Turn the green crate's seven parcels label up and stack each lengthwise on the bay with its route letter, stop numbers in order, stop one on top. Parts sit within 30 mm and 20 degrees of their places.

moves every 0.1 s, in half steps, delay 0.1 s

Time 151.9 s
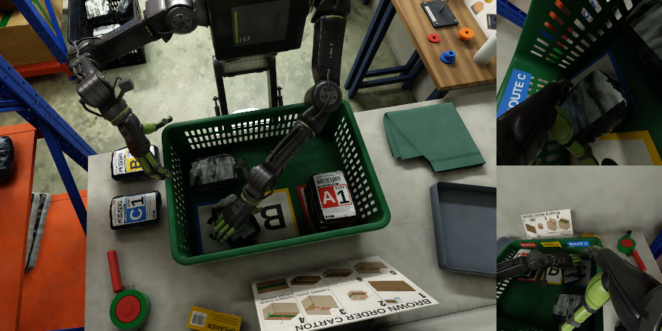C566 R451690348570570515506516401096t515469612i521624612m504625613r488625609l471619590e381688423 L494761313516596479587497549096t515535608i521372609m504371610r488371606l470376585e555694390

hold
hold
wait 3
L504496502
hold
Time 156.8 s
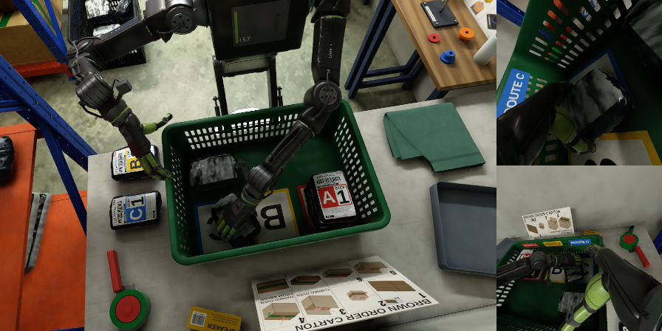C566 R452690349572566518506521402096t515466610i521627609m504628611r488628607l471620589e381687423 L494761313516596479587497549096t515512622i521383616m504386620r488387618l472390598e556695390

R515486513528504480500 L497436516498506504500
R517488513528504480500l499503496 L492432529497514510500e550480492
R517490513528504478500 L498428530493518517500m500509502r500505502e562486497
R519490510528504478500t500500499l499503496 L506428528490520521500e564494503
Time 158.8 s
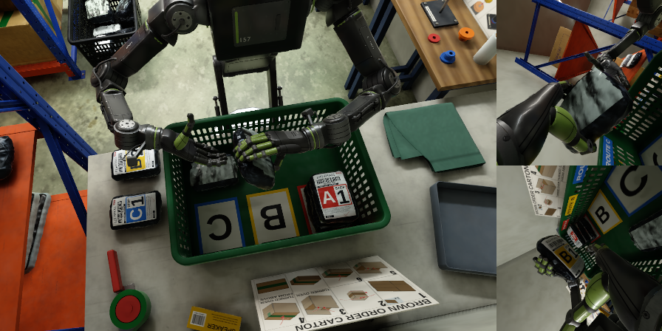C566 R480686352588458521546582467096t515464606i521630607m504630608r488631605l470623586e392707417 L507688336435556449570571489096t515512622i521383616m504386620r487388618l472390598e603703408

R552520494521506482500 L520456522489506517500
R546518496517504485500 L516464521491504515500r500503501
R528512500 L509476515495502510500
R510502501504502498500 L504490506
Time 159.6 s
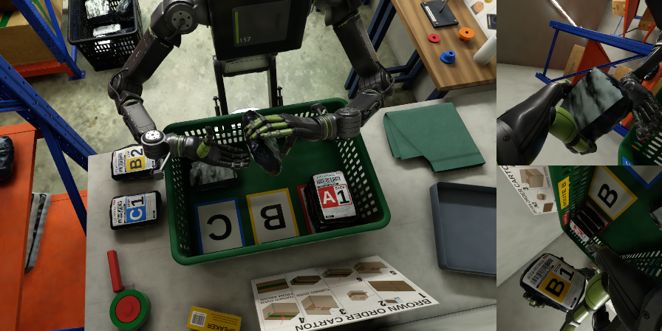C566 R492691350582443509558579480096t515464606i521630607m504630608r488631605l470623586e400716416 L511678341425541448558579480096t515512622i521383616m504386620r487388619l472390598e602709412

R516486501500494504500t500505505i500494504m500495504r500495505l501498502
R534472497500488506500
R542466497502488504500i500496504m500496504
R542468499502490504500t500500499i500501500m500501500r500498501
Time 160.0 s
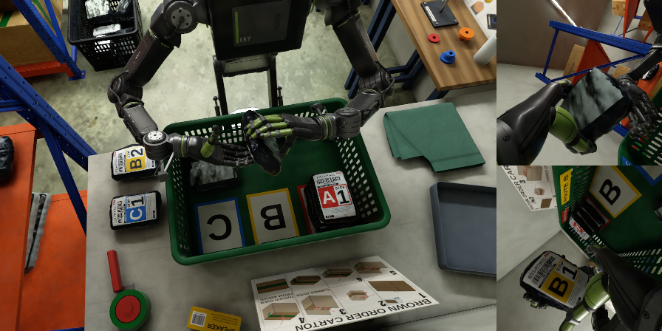C566 R496687349582445513557581484096t515468610i521625611m504626612r488627609l471619590e401714411 L511678341425541448558579480096t515512622i521383616m504386620r487388619l472390598e602709412

R540470501502492504500t500505503i500497502m500499501
R536474503500494502500t500500501i500499501 Lt499472503i499512505r500504501
R530478504500496502500t500503502i500496502m500497501
R528480504t500498499i500501499m500499500
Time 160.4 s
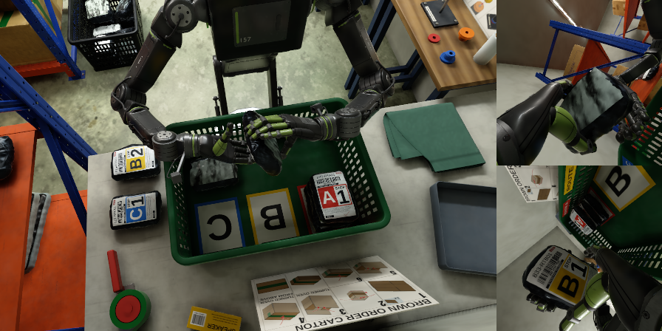C566 R504682349582446517556582488096t516470612i521624612m504625613r488625609l471619591e406713403 L511678341425541448558579480096t515512622i521383616m504386620r487388618l472390598e602709412

R525484506m500501500 Lr500506502
R521488506m500501500
R512492505i500501500
hold
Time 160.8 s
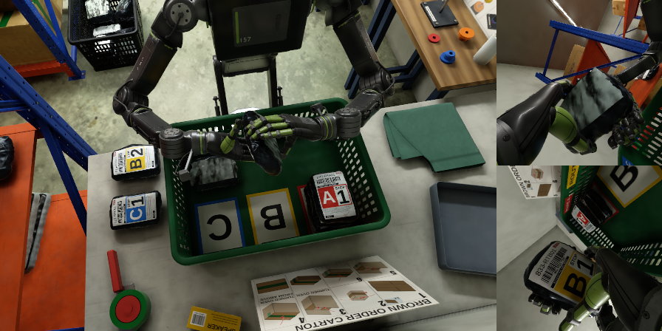C566 R509679350583446518556582488096t516469611i521624611m504625613r488625609l471619591e408712399 L511678341425541448558579480096t515512622i521383616m504386620r487388619l472390598e602709412

hold
hold
Rt500504503i500494504m500495504r500495504l500495505
hold
Rt499504503i500495504m500495504r500495504l500495505
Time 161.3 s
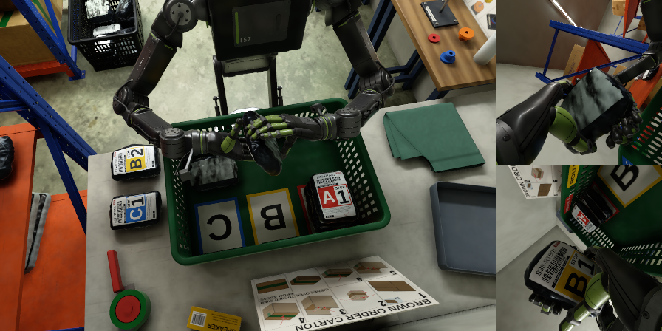C566 R509679350583446517556582488096t516471613i521621614m504622615r488623612l472616594e408712399 L511678341425541448558579480096t515512622i521383616m504386620r487388619l472390598e602709412

Rt499503502i500496503m500495504r500495504l500495504
Ri500496503m500495503r500495504l500495504
Rt500503501i500495503m500494503r500494504l500496503
Rt500504502i501500500m500495503r500493504l500494504
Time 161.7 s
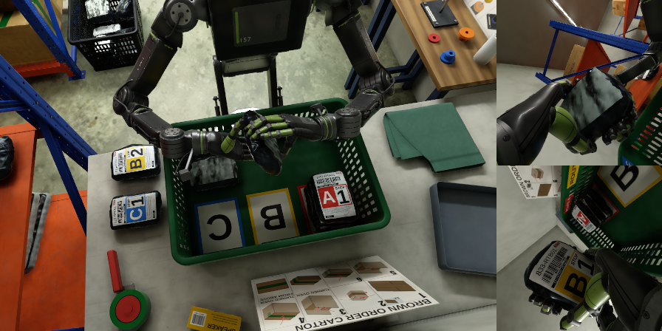C566 R509679350583446517556582488096t515475616i521617618m504616620r488616617l472610599e408712399 L511678341425541448558579480096t515512622i521383616m504386620r487388619l472390598e602709412

Rt500504503m500496503r500493503l501493505
Rt500504503i500501499m500501500r500498501
Rt500504503
Rt500504502l500495503
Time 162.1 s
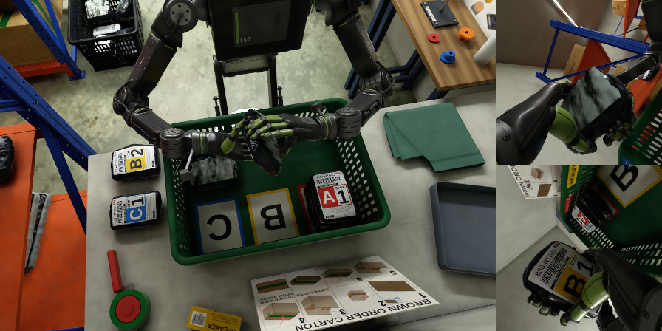C566 R509679350583447518556582488096t515480619i521617617m504613622r488612619l472604603e408712399 L511678341425542448558579480096t515512622i520382616m504386620r487388619l472390598e603709412

Rt501507503 Lt497472503i501512504m501510502r501505502
Rt501505502m500498500r500498500l500501499
Rt501514503i500495502m500495501r500496501l500505497 Lr501504501
Rt501527505i500488505m500492502 L500498504r501502501
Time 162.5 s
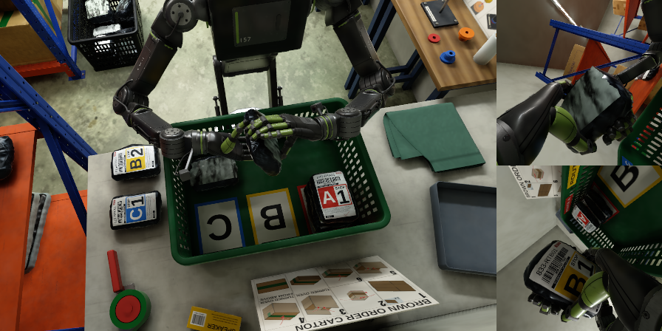C566 R509679350583447518556582488096t515483621i521617617m504614621r488613619l472603603e408712399 L511678341425542448558579480096t515512622i520383616m504386620r487388619l472390598e603709412

Rt501535504i500484505m500489502r500494502l500503498
Rm500488502r500492502 Lr500504501
Lr500503501
hold
Rr500493502 Lr500504501
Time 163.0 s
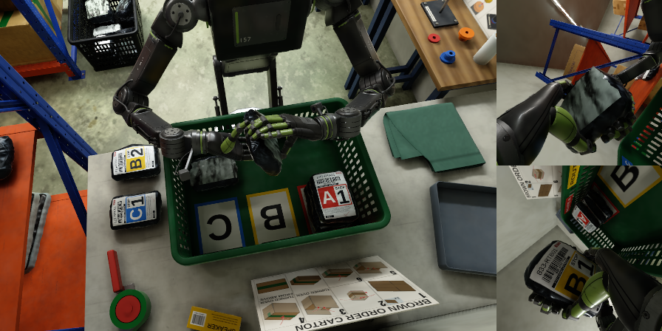C566 R509679350583446517556582488096t514487622i521614618m504614621r487613618l472607600e408712399 L511678341425542448558579480096t514512622i521383616m504386620r487388619l472390598e603709412

hold
hold
hold
Li501511505r501505502
hold
hold
Lt498473503m500510502r500503501
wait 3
Rt503532504i499487505
hold
hold
Lt499486502i500506502m500505501r500502501
Lt499500500i500500501m501500500r501500500
Lt500502499i500498499m500498499r500498499l500498498
Lt499504498i500496497m500496497r500496497l500496497
Lt501509496i501491493m500489492r500490493l499487488
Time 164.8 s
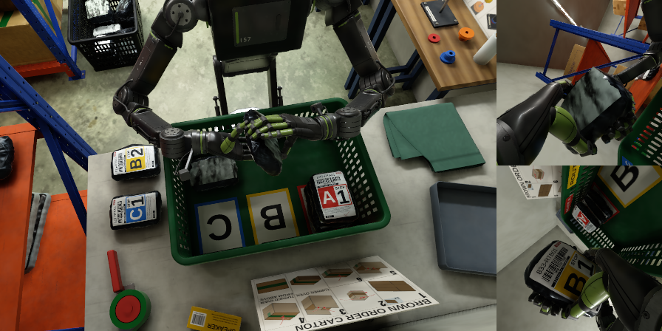C566 R509679350583446517556582488096t516487622i520615618m504613621r487613618l472607600e408712399 L511678341425542448558579480096t515515620i520381615m504385619r488387618l472390598e603709412

Rt499531503i500486504r501493503 L500498502t504518488i501491492r500492494
Lt500516489i500495496r500493494
Lt497506495i500501502r500494495l499498497
Rt497531504m501488503r501490503 Lt498501499
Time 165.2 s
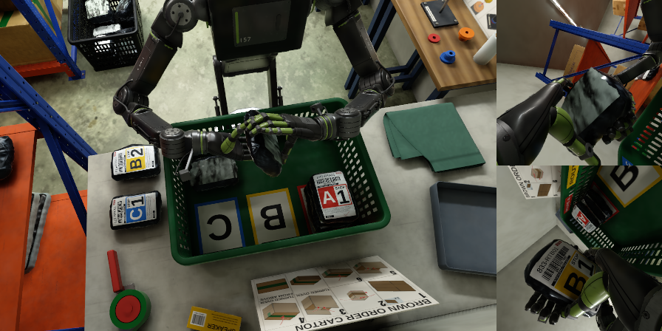C566 R509679350583446517556582488096t517488622i520615618m503614621r487613619l472607600e408712399 L511678341425541448558579480096t516533610i521372608m504374612r487377610l471378588e602709412

Rt496530504 Li500502502
hold
hold
hold
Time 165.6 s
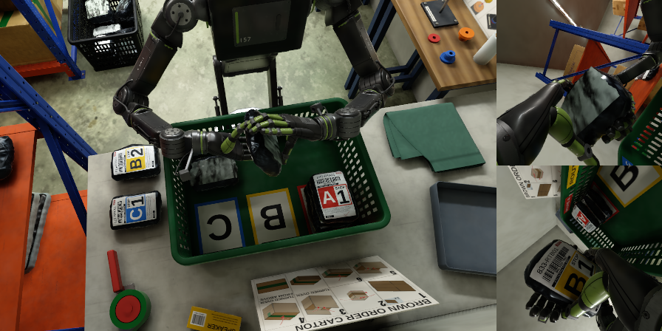C566 R509679350583446517556582488096t515487622i520614618m504613621r487613619l472607600e408712399 L511678341425541448558579480096t515533610i521374611m504374612r487373608l471380589e602709412

R502496504
Rt497531503
hold
R494500500 L517490509
R484508495 L542474517500502500500
R469514492496500502500 L558464523500496496500e550470520
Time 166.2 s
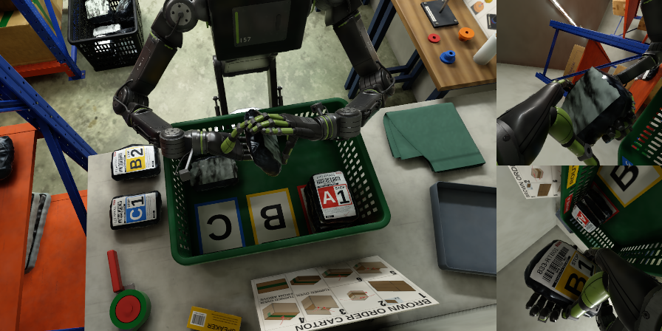C566 R509679350583446517556582488096t515487622i520614618m504613621r487613619l472607600e408712399 L512677341425541448558579480096t515533610i521374611m504374612r487373608l471380589e603709412

R455516492491500507500 L560464521501484488500
R445514492483500511500 L547474516505476484500
R441510493475500518500 L533488507507474483500
R439506491472500520500 L524498500507474489500
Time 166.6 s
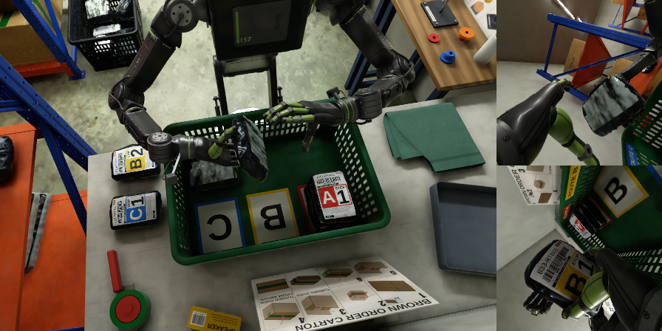C566 R500683347585452521552584483096t514487622i520614618m504614621r487613619l472607600e404710402 L525671345434547441565575487096t515533610i521374611m504374612r488373608l471380589e617699418

R441502493472498522500 L520504496508476495500
R441500493470498523500 L520508494508478499500
R443500495470498523500 L521510492508480503500
R445500494470498525500 L523512492511480509500
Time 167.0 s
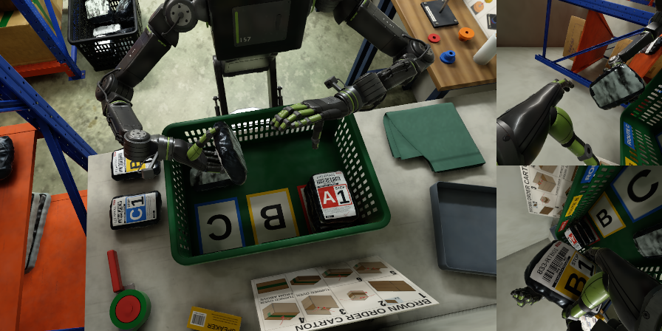C566 R486686345591472530538586465096t514487622i520614618m504614621r487613619l472607600e397703404 L530672343448554434570571504096t515533610i521374611m504374612r488373608l471380589e625688422

R445500494470498525500 L524514494513480513500
R445500492470498523500 L526518496515478517500
R443500493470498523500 L530520496518478521500
R443502493472496522500 L534518497520478522500
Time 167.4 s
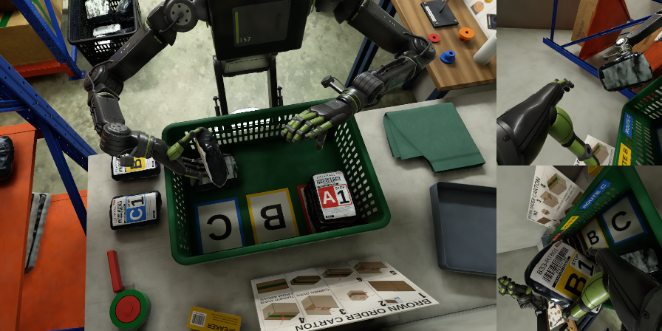C566 R474688343594496535523581446096t514487622i520614618m504614621r487613619l472607600e392696406 L535676341454556431561576521096t515533610i521374611m504374612r488373608l471380589e626691426

R441504493472496524500t497530503i501487504r501489503 L536516501520476522500
R439506493472494524500 L537514505520476522500
R439508491472494524500 L537512509522478522500
R439510489472494524500 L539510511522480522500
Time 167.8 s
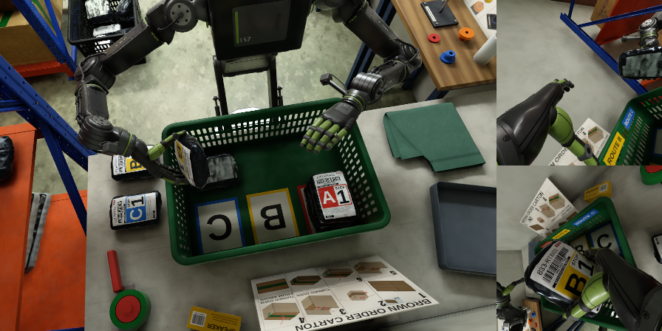C566 R461691341591521536512571430096t513487622i521614618m504614621r487613619l472607600e387691409 L543680341455559432542580542096t515533610i521374611m504374612r488373608l471380589e623703432

R437512487472492524500 L541510513522480522500
R437516487472492524500 L543510516524482520500
R437520487474492526500t499530503 L546508518526482520500
R435524485474492526500 L548504522528482520500
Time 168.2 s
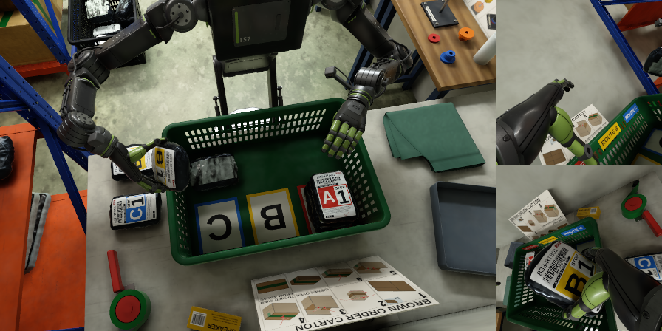C566 R446695338583544534504556417096t513487622i521614618m504614621r487613619l472607600e384686412 L551683343455563436521577561096t515533610i521374611m504374612r488373608l471380589e622709439

R435526485474490526500 L550504524528484520500
R437530485474490526500t500530503 L550506526528486520500
R437536485476488526500 L552506526528486518500
R439540485476488528500 L555504530530488518500
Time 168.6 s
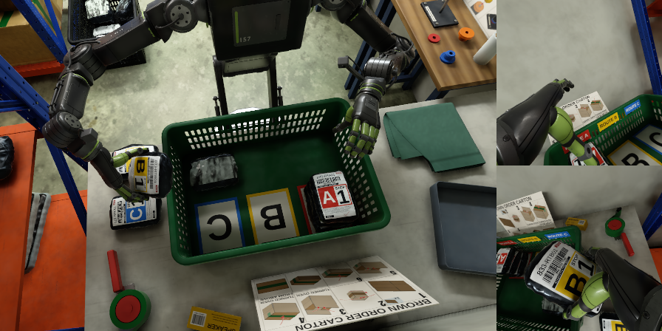C566 R431703334570565529501539408096t513487622i521614618m504614621r487613619l472607600e382684415 L562684348452568444502564577096t515533610i521374611m504374612r488373608l471380589e625708445

R441542485476488528500 L555504532532488517500
R443544487476488528500 L555504534532488517500
R445548488478488530500 L555506536532490517500
R451554492480488530500e493494515 L555506538532492517500
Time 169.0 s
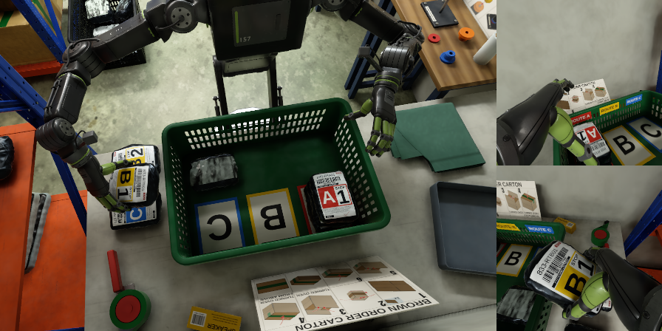C566 R417714330553582521504523403096t514487622i521614618m504614621r487613619l472607600e381684417 L573686355447572456486544589096t515533610i521374611m504374612r488373608l471380589e631701454

R461558495482486530500e495498514 L555506538532492517500
R470560496482486528500 L555506540532492517500
R476560498484488525500 L555506540534492517500
R480558502486490523500 L555508540533494515500
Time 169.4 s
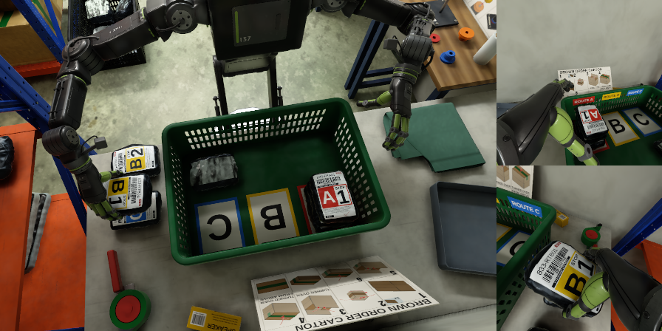C566 R407728327532594513510511401096t514487622i521614618m504614621r487613619l472607600e381684420 L584688363440574469476520595096t515533610i521374611m504374612r488373608l471380589e636690465

R486554505488490521500t500529503r501488504 L553506540531494515500
R491552507490490519500 L549506540529496514500
R493546507491492517500 L543506537525498512500
R495534506493494513500 L532504527519498508500
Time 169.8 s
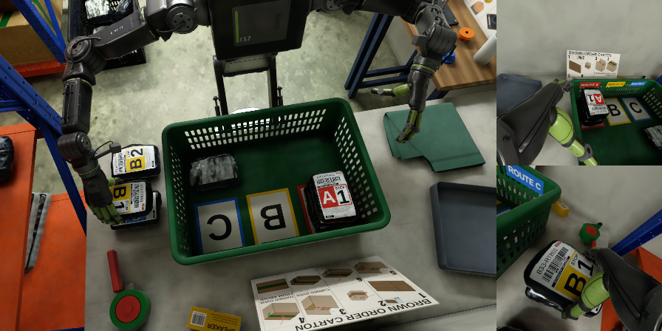C566 R403741328516599506517504401096t515487622i521614618m504613622r488613619l472607600e380687423 L595689372432571484470494595096t515533610i521374611m504374612r488373608l471380589e637686471

R498514504 L515502515
L504500506502500502500
Rt497529503r500487504
hold
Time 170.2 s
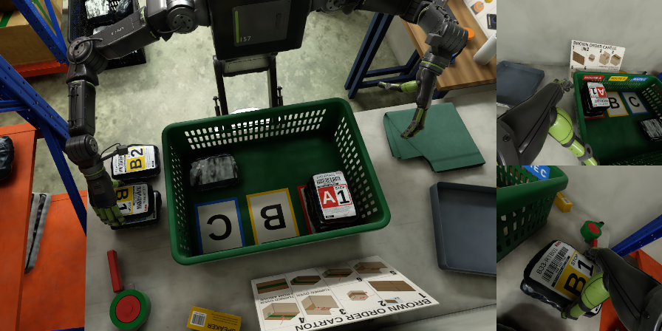C566 R402746328510599504519502402096t516487622i521614618m504613622r488612619l472607600e381688424 L599690375429569489470484594096t515533610i521374611m504374612r488373608l471380589e637687472

hold
hold
R500492502
L500500502
Rt496529503r501488503
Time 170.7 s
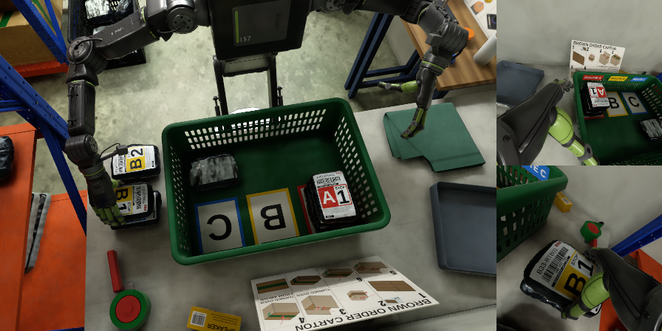C566 R402746328510599504519502402096t516487622i521614618m504613622r487612619l472607600e381688424 L599690375429569489470484594096t515533610i521374611m504374612r488373608l471380589e637687472

hold
L500498504
hold
R504508504
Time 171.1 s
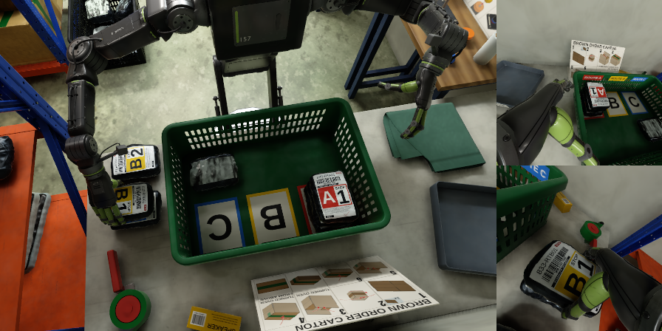C566 R402746328510599504519502402096t515487622i521614618m504613622r487612619l472607600e381688424 L599690375429569489470484594096t515533610i521374611m504374612r488373608l471380589e637687472

R506520503500498498500
R506526505
R504522504500498500500 L500498502
R502520504
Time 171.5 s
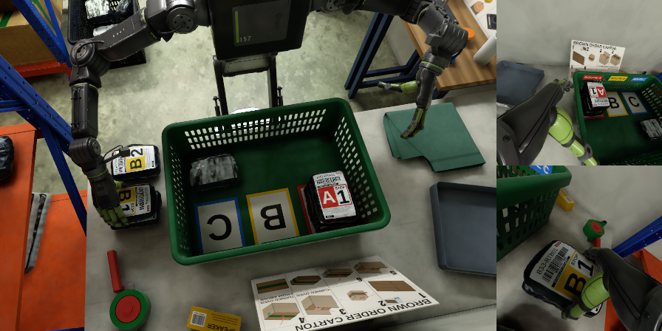C566 R403751329511599504520502402096t515487622i521614618m504613622r487612619l472607600e381690424 L599690375429569489470484594096t515533610i521374611m504374612r488373608l471380589e637687472

R502518502500498500500t495529503
R502516504
R500510502
R500504502
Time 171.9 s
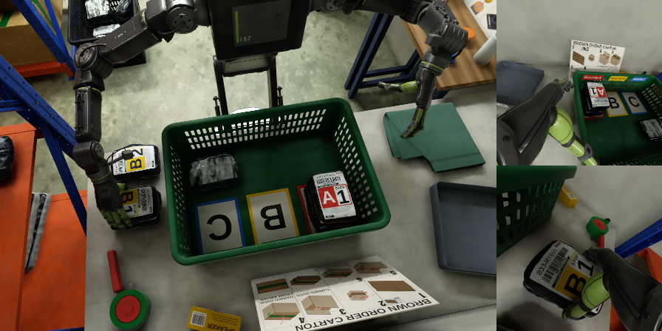C566 R403755329511599504522502402096t514487622i521614618m504613622r488613619l472607600e383693424 L599690375429569489470484594096t515533610i521374611m504374612r488373608l471380589e637687472

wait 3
Rt498529503r501487504
Rt498522504i500491504m500491502r501491503
Rt499507502i500497502m500497501r500497501
Rt500499499i500501499m500501499r500501499l500501499
Rt500498498i500503497m500503498r500503498l500503498
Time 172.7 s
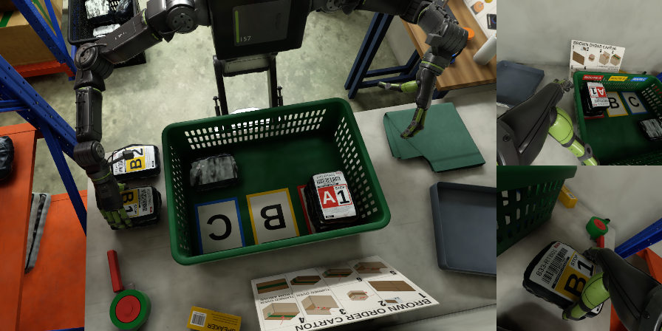C566 R403755329511599504521501402096t513485621i521614619m504613622r488613619l472607600e383694424 L599690375429569489470484594096t515533610i521374611m504374612r488373608l471380589e637687472

Rt499496498i500505496m500505497r500504497l500505496
Rt501486492i500512490m500511491r500513490l499511490
Rt505485492i500511492m500509493r500511492l499509492
Rt501491493i500505497r500507495
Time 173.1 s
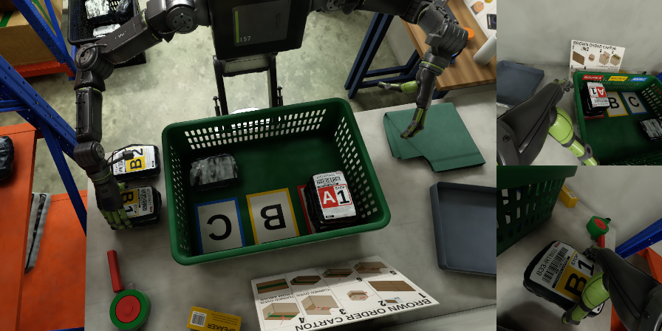C566 R403756329511599504521502402096t513481619i521619615m504618619r488617616l472611598e383694424 L599690375429569489470484594096t515533610i521374611m504374612r488373608l471380589e637687472

Rt500497497i500498503r500501499l499504496
Ri500497503l499503497
hold
hold
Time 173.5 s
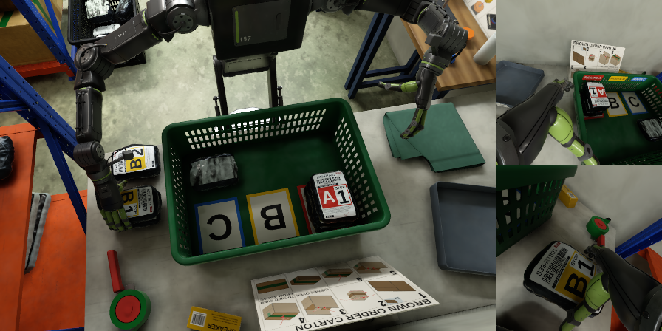C566 R403756329511599504521502402096t515469611i521625611m504625613r488626609l471620590e383694424 L599690375429569489470484594096t515533610i521374611m504374612r488373608l471380589e637687472

hold
hold
R500492502
R500464500
R500436502
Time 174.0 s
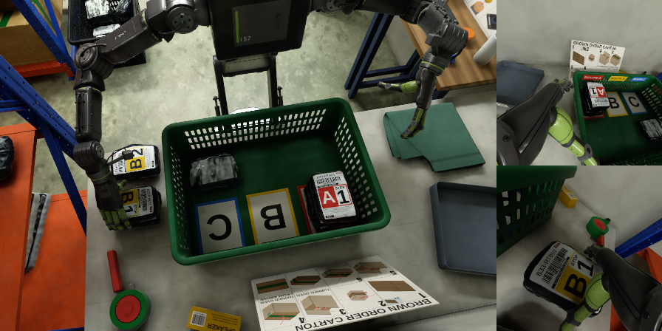C566 R403754329511599504521502402096t515469611i521625611m504625613r488626609l470621588e383694424 L599690375429569489470484594096t515533610i521374611m504374612r488373608l471380589e637687472

R495432516
R489448531498500500500
R487466539498498500500
R489484541500498502500
